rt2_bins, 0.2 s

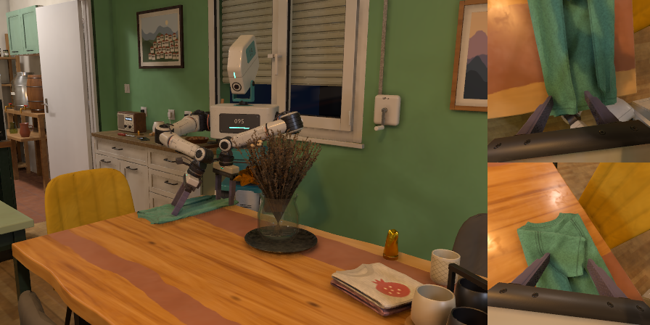R 543 -173 785, 12 -48 -87, -91 -41 10, 94. L 352 -12 779, -3 -6 -100, -53 -85 7, 79. Base. Camera 2194 561 1342, -95 -25 -20, -25 97 0

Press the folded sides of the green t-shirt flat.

0 126 127 129 128 125 129 56 127 126 128 130 127 128 86 128 128 128
